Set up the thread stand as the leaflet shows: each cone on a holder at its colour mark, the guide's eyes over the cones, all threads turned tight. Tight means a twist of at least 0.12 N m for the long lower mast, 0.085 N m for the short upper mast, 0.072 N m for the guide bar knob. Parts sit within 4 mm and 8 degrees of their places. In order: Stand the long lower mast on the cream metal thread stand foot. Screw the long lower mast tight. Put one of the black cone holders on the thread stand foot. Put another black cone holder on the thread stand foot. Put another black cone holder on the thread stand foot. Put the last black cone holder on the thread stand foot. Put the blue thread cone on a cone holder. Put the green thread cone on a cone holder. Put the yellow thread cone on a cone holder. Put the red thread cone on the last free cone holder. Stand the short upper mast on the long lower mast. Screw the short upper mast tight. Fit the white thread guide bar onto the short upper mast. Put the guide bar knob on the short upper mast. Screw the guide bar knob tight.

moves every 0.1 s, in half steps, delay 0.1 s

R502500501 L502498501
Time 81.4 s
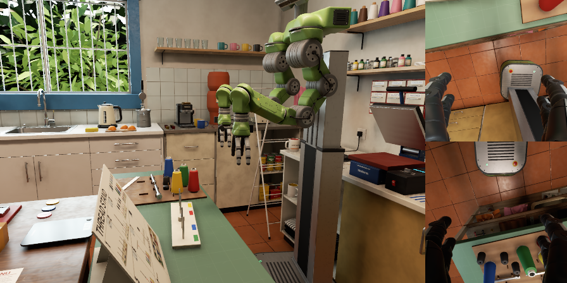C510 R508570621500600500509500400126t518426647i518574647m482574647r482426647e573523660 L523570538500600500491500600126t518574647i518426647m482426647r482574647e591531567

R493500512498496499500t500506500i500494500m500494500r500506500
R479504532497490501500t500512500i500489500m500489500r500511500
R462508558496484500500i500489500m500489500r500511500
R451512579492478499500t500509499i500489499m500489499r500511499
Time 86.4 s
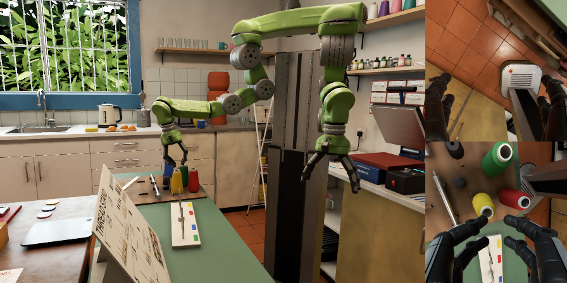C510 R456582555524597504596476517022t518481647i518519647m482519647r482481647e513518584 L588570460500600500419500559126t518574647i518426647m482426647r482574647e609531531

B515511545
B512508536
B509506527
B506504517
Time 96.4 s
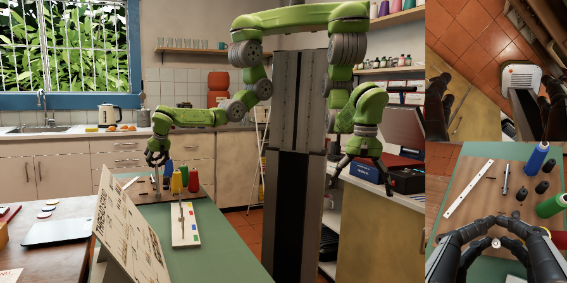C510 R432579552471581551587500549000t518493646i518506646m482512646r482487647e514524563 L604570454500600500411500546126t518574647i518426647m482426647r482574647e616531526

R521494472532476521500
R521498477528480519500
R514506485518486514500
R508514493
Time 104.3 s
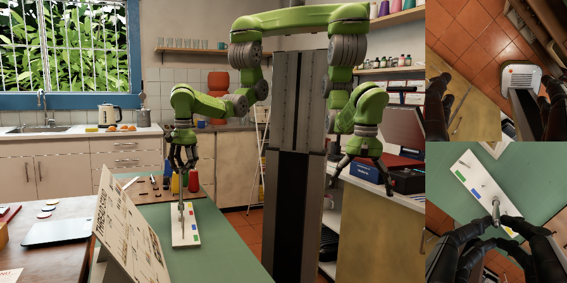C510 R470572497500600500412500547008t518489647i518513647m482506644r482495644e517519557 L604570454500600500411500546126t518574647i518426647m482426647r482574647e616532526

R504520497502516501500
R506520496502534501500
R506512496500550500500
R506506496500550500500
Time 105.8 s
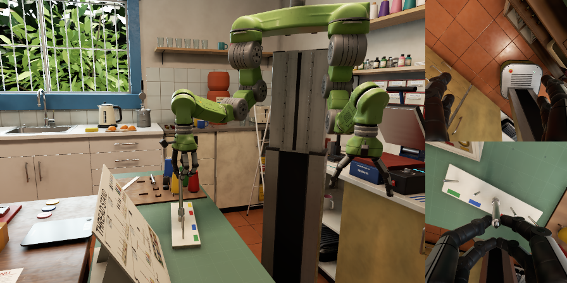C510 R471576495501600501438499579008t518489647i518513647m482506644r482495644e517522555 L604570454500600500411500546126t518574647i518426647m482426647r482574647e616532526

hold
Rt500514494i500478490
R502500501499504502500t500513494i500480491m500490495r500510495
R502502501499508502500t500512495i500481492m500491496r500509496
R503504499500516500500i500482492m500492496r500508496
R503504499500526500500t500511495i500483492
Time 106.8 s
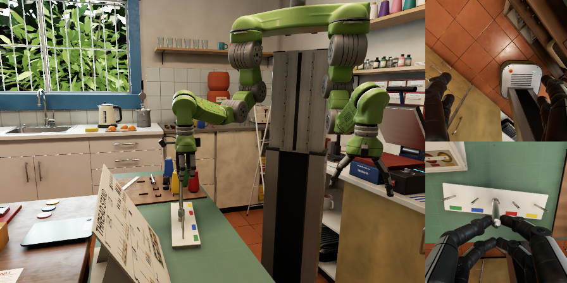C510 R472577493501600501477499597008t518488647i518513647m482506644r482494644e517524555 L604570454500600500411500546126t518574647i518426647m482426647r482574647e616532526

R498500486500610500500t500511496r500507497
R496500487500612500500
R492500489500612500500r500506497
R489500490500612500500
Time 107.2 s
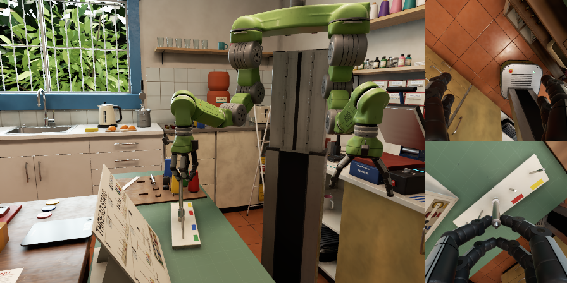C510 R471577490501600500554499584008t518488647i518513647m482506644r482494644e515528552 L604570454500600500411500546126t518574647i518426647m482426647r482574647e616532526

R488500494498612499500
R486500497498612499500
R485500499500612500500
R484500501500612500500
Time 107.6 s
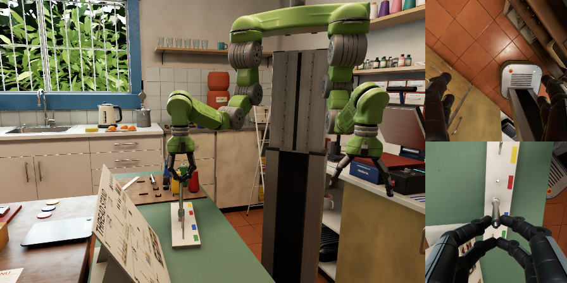C510 R468577488501600499598499518008t518488647i518513647m482506644r482494644e513531550 L604570454500600500411500546126t518574647i518426647m482426647r482574647e616532526

R486500506500612500500
R486500509500612500500
R487500511500612500500
R489500512500612500500
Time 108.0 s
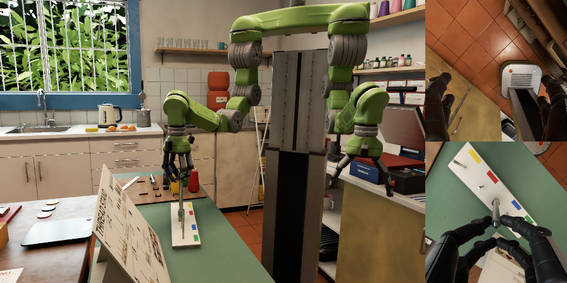C510 R465577489500600499580499440008t518488647i518513647m482506644r482494644e511534548 L604570454500600500411500546126t518574647i518426647m482426647r482574647e616532526

R493500514500612500500
R495500518500612500500
R498502517498612499500i499485493
R503502517498612499500i499484493
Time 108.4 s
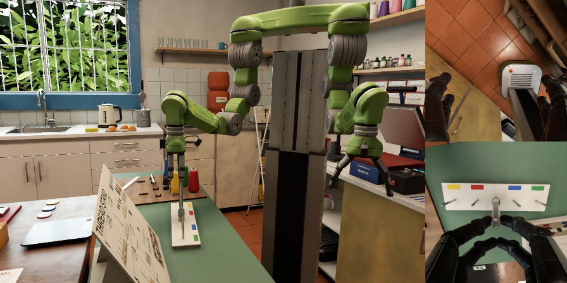C510 R463577492499600499511499401008t518488647i518513647m482506644r482494644e511537549 L604570454500600500411500546126t518574647i518426647m482426647r482574647e616532526

R504500518500612500500i499485493
R508500515500612500500i499485493
R511500514500612500500i499485493e507506508
R514500512500612500500i499485494e507502508
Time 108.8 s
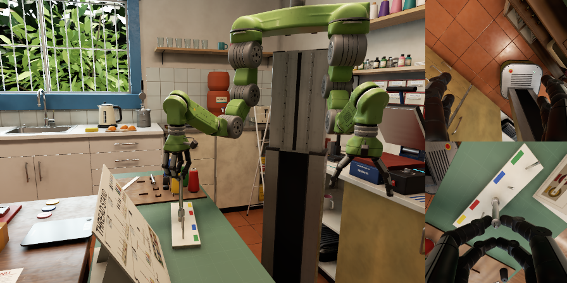C510 R464577495499600499435499424008t518488647i518513647m482506644r482494644e512540551 L604570454500600500411500546126t518574647i518426647m482426647r482574647e616532526

R516500508500612500500i498485494e508502506
R515500506500608500500i498485494
R512500504500586500500i498485494
R508500502500560500500t501510495i498485494
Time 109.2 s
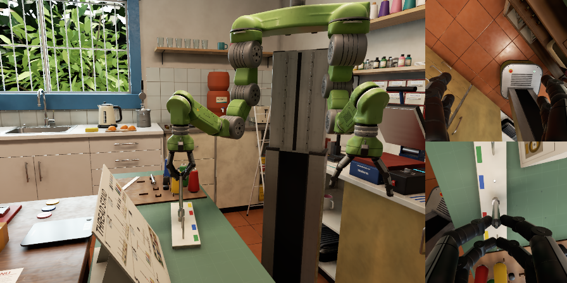C510 R467577497499600500400499493009t518488647i518513647m482506644r482494644e513541553 L604570454500600500411500546126t518574647i518426647m482426647r482574647e616532526

R504500500500532500500i498485494
Ri498485494
Ri498485494
Ri498485494
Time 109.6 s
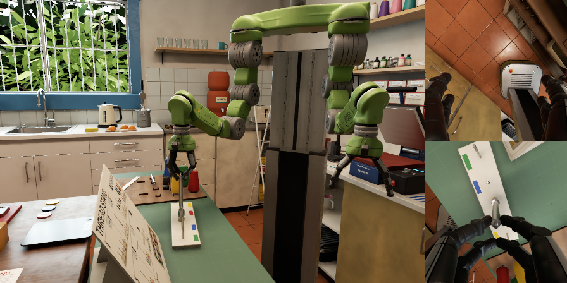C510 R468577497499600501401499513009t518488647i518513647m482506644r482494644e514542553 L604570454500600500411500546126t518574647i518426647m482426647r482574647e616532526

Rt501508497i498489496m500495498r500505498
R499500502500498500500t500503499i499496499m500498499r500502499
R499500502500492500500t500499500i500501500m500501500r500499500
R496500503500474500500t500499500i500501500m500501500r500499500
R494500504500454500500t500498500i500502500m500502500r500498500
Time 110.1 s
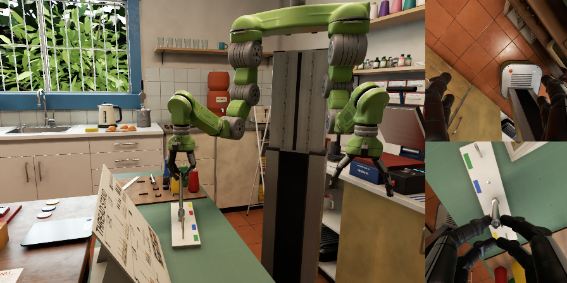C510 R468577497499600500400499508011t518486647i518514647m482507644r482493644e514542552 L604570454500600500411500546126t518574647i518426647m482426647r482574647e616532526

R490498502498428499500t500498500i500502500m500502500r500498500
R487498498498406499500t500495500i500505500m500506501r500493501
R487498495500396500500m500508501r500491501
R488498494500394500500m500508502r500491502
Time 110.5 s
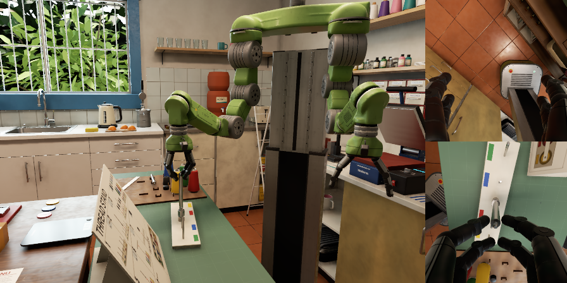C510 R466577496500600500412500453018t518483647i518517647m482511645r482489645e513541552 L604570454500600500411500546126t518574647i518426647m482426647r482574647e616532526

R489498490500394500500m500506501
R493498487500394500500m500504501r500496501
R496498487500394500500m500503501
R498498486500394500500
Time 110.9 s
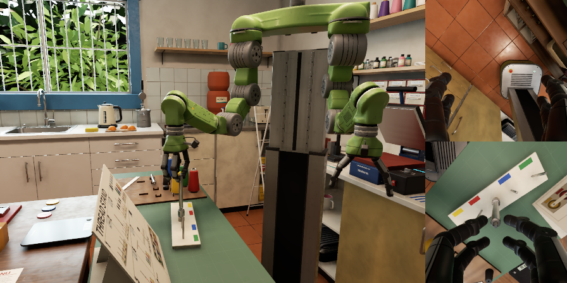C510 R463577494500600500470500405022t518481647i518519647m482518646r482482646e511538550 L604570454500600500411500546126t518574647i518426647m482426647r482574647e616532526

R501498485499396502500
R505498487497396501500
R508498488498394499500
R511498488500394500500
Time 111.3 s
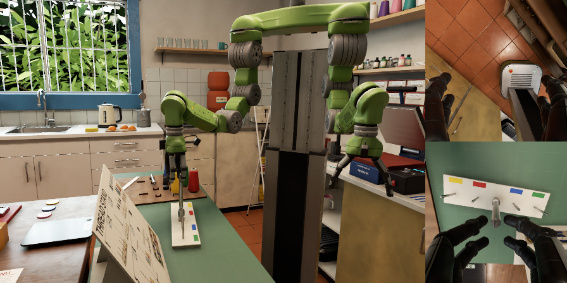C510 R464577490500600500545499411022t518481647i518519647m482519647r482481646e510535549 L604570454500600500411500546126t518574647i518426647m482426647r482574647e616532526

R514498489499394502500
R515498492499394502500
R515498497500396500500
R516498499500394500500
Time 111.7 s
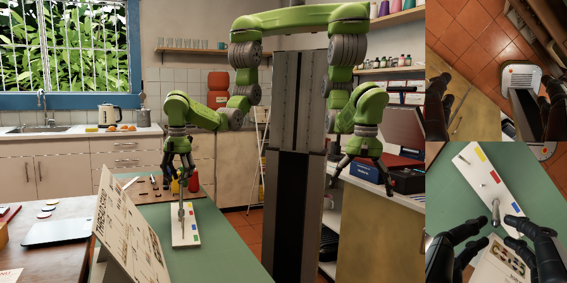C510 R466577488500600500595500468022t518481647i518519647m482519647r482481646e511532548 L604570454500600500411500546126t518574647i518426647m482426647r482574647e616532526

R517498502500394500500
R518500505500394500500
R516500508500394500500
R514498512500396500500
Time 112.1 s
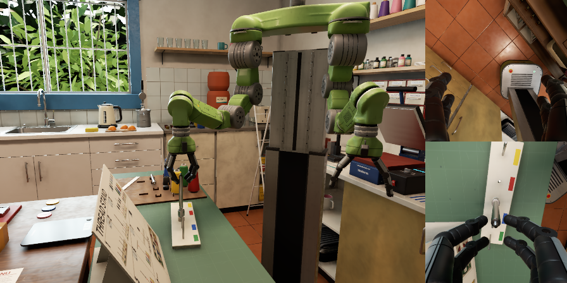C510 R470577488500600500590500543022t518481647i518519647m482519647r482481646e513530550 L604570454500600500411500546126t518574647i518426647m482426647r482574647e616532526

R513498514498396499500
R511498514498398499500
R506500514499416502500
R503500511499442502500
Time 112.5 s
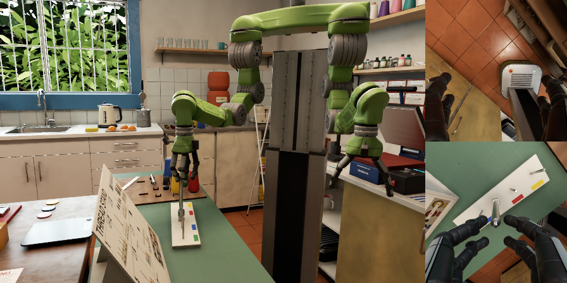C510 R472577491500600500537500593022t518481647i518519647m482519647r482481646e515528553 L604570454500600500411500546126t518574647i518426647m482426647r482574647e616532526

R502500505500470500500
hold
R499498502500498500500
R501498503
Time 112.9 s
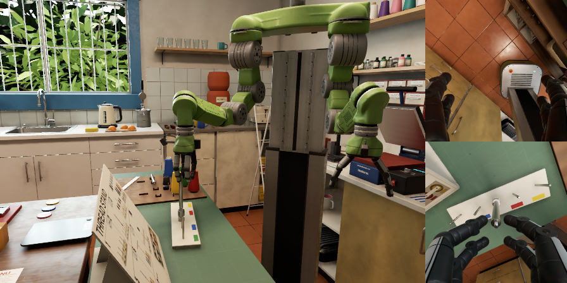C510 R472577491500600500518500598022t518481647i518519647m482519647r482481646e516527554 L604570454500600500411500546126t518574647i518426647m482426647r482574647e616532526

hold
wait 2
Rt500506499i500494499m500495500r500505500
hold
Rt500506500i500494500m500495500
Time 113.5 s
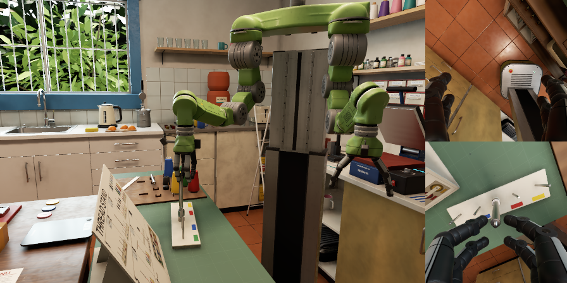C510 R472577492500600500518500598021t518481647i518519647m482519647r482481646e516527554 L604570454500600500411500546126t518574647i518426647m482426647r482574647e616532526

Rt500505500i500495500m500495500r500505500
Rt500499500i500495500m500495500r500505500
Rt500499500i500500499m500495500
Ri500500499m500495500r500505500
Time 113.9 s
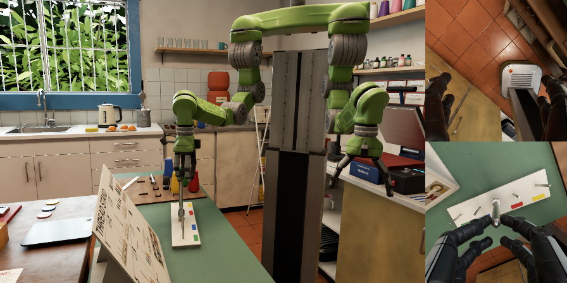C510 R472577492500600500518500598011t518486647i518514647m482512647r482487647e516527554 L604570454500600500411500546126t518574647i518426647m482426647r482574647e616532526

Rm500495500r500505500
Rm500495500r500505500
Rt500502500m500498500r500503500
Rt500505498i500494498m500495497r500505497
